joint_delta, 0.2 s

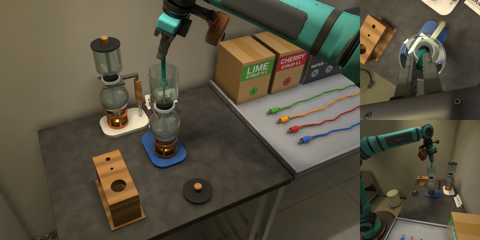R joints -8 6 74 6 83 160, 760 117 389, 27 14 -95, 46 -89 0, 10. Camera 201 623 811, 53 -54 -66, -71 -70 0

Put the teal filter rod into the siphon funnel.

R498501502497502501490
